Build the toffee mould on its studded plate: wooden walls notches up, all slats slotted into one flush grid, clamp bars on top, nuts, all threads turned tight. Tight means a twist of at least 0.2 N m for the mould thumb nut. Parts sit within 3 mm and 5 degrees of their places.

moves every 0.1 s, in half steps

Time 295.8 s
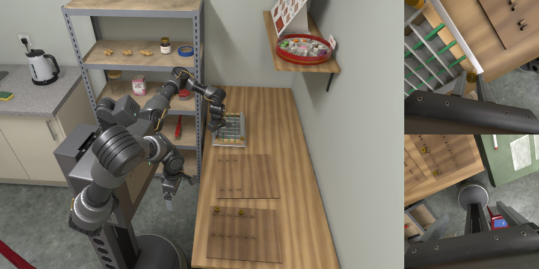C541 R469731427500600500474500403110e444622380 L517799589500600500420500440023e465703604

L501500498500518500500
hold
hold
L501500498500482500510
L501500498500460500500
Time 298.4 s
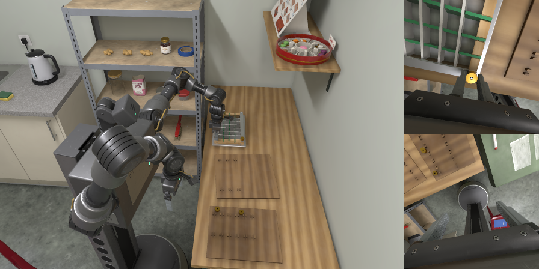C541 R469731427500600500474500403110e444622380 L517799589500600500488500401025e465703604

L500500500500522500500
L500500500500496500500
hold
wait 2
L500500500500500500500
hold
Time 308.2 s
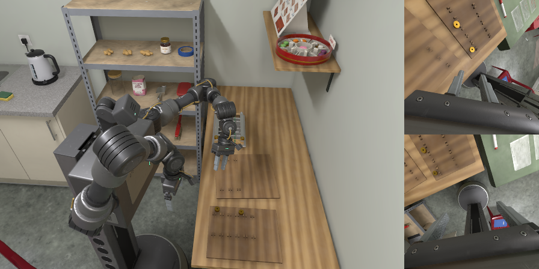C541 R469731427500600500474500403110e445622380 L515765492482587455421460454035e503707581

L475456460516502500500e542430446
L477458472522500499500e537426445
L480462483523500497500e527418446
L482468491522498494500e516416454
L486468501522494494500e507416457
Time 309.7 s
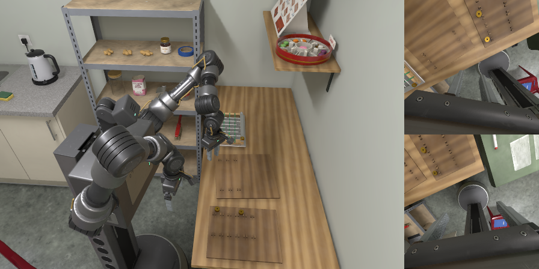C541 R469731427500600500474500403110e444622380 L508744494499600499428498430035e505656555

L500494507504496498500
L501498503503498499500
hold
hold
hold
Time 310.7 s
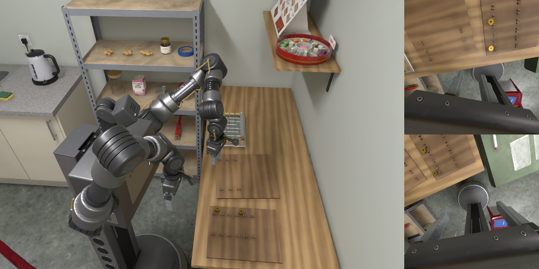C541 R469731427500600500474500403110e444622380 L512749491499600500457500410035e509658549

L527536470498432499500e524518463
L527538470500430500500e528522465
L529536471500430500500e528524465
L529538471500428500500e526526464
L529538471501430498500
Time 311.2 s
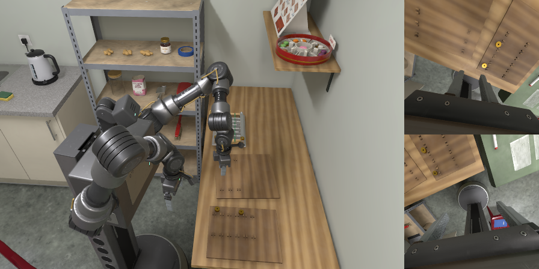C541 R469731427500600500474500403110e444622380 L520759483499600500518500402035e516663540

L530540469501430498500
L530538469498430499500
L529538471498428499500
L529538471500428500500e519528467
L529538471500428500500
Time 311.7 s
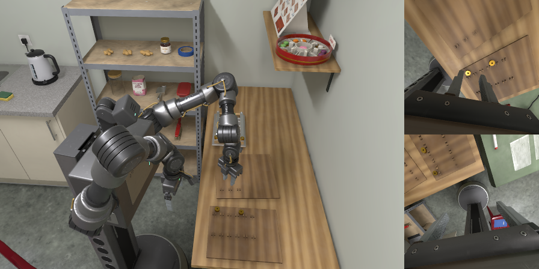C541 R469731427500600500474500403110e444622380 L527769476499600500572500431035e522672531

L528538468500430500500
L527538470500430500500
L530540469501430498500
L529540471501430498500
L527542470498430499500e512536468
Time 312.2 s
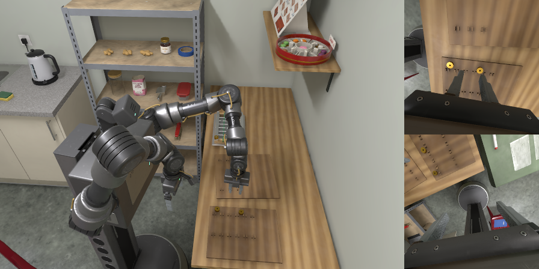C541 R469731427500600500474500403110e444622380 L535779468500600500599501487035e527681523

L529544471498430499500
L529546471500430500500
L524544475500438500500
L521542477500448500500
L516538484501460498500
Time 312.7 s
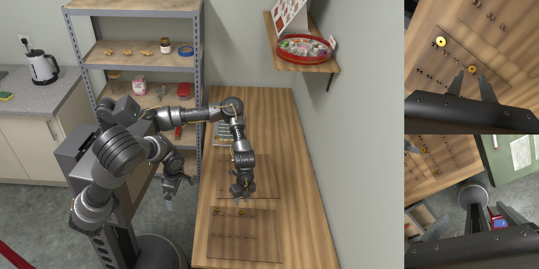C541 R469731427500600500474500403110e444622380 L541790462499600500593501536035e530692515

L512534488501472498500
L507526492498484499500
L502518497498492499500
L501508498
hold
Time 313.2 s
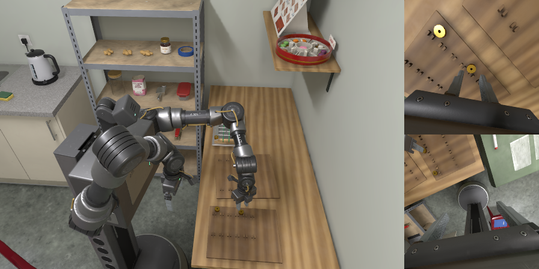C541 R469731427500600500474500403110e444622380 L543796460500600500587500550035e530698513

hold
hold
L499518502
L497536501500498500500
L497548501e502526489
L500542500
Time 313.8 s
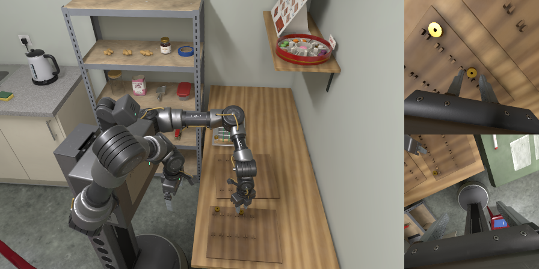C541 R469731427500600500474500403110e445622380 L542803460500600500586500551035e530702512

L500532500
L500522500
hold
L500502500
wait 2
L500500500500500500464
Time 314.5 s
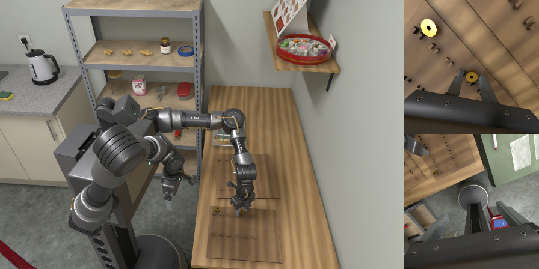C541 R469731427500600500474500403110e445622380 L542807460500600500586500551035e531705511

hold
hold
hold
hold
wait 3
L500488500
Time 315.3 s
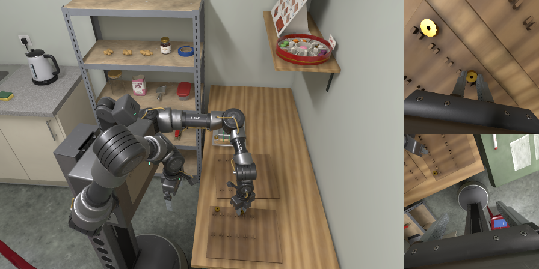C541 R469731427500600500474500403110e445622380 L542807460500600500586500550023e531705511

L500470500
L497448501
L493432503
L480426509
L460432520
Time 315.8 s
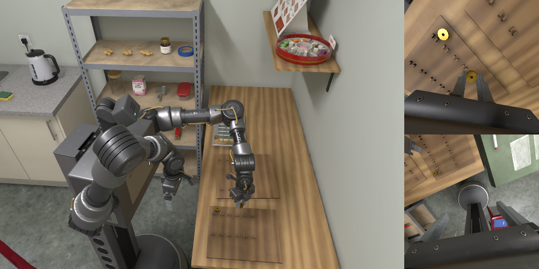C541 R469731427500600500474500403110e445622380 L541793461501600499586500551023e530696514

L437450532e493458540
L423474540e494474538
L419492542
L427498536
L442500531
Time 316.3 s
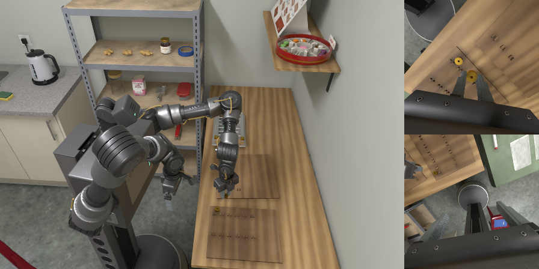C541 R469731427500600500474500403110e445622380 L522787470501600500586500550023e529690524

L457500521
L470500515
L482500508
L490500506
hold
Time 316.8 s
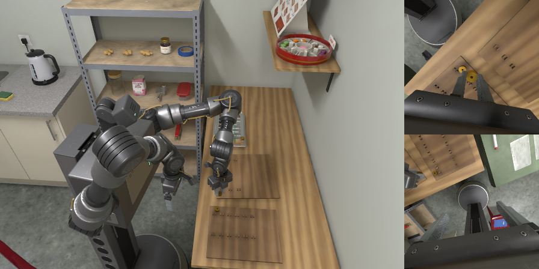C541 R469731427500600500474500403110e445622380 L516787473500600500586500551023e529691526

hold
hold
B500500499
B500500495
B500500488
B500500480
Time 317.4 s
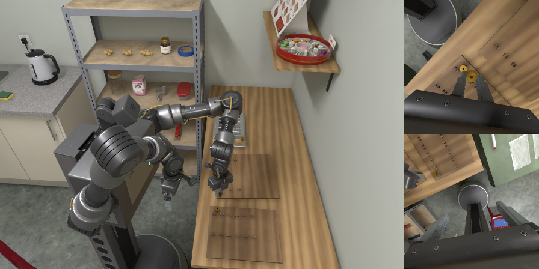C541 R468731426500600500472500404110e444622380 L516787471500600500587500549023e529691525

B500500474
L499498497 B500500469
L499498497 B500500463
R498500499 L499500497 B500500456
B500500450
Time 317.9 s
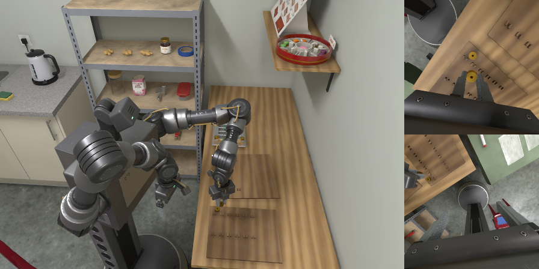C541 R464732418500600500460500408110e434622375 L517787456500600500593500537023e537691509

B500500446
B500500441
B500500435
B500500431
B500500428
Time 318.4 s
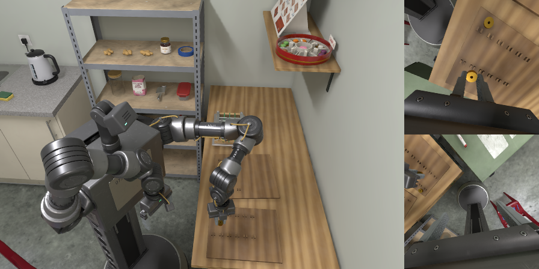C541 R454732405500600500440500420110e416622370 L514787430500600500599500515023e545691478

B500500423
R498500499 L498498499 B500500421
B500500417
B500500415
B500500412
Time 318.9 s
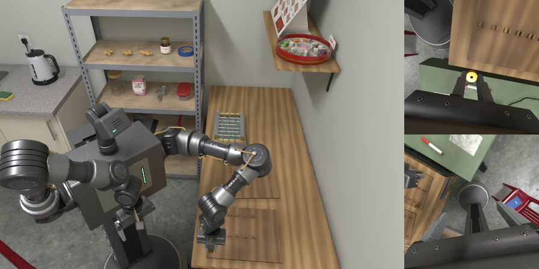C541 R436732392500600500420500441110e391622369 L502787398500600500599500486023e545691437

B500500411
L498500499 B500500411
B500500409
B500500409
B500500409
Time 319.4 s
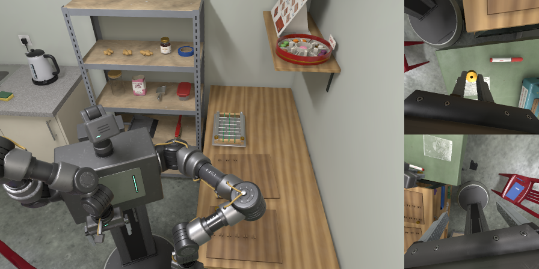C541 R414732384500600500405500469110e364622377 L478787370500600500589500455023e532691392

B500500409
B500500411
B500500413
B500500415
B500500419
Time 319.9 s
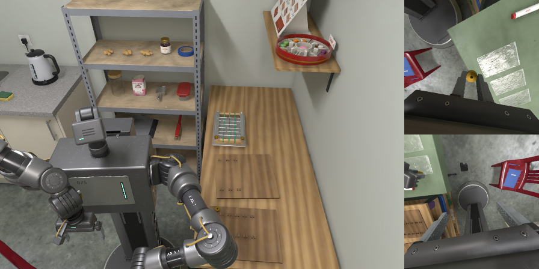C541 R391732384500600500400500500110e341622393 L448787350500600500571500430023e505691355

B500500422
B500500425
B500500428
B500500434
B500500438
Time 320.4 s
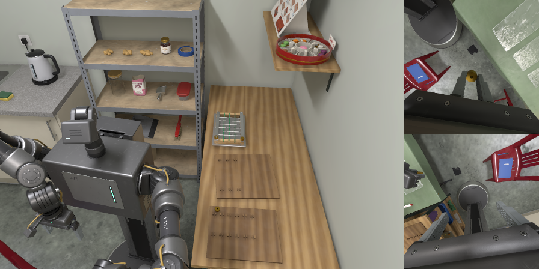C541 R373732389500600500403500525110e327622411 L419787342500600500551500414023e475691331

L502498501 B500500444
B500500448
B500500454
B500500460
B500500466
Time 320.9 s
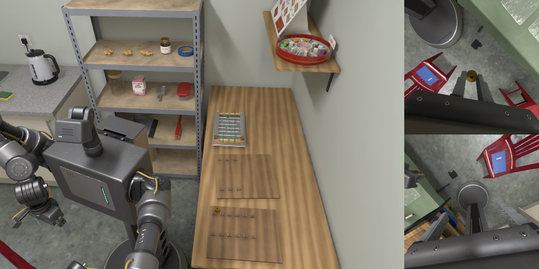C541 R362732395500600500409500541110e320622425 L400787341500600500536500407023e452691320

L503500499 B500500472
B500500479
B500500486
R503500499 B500500492
B500500499
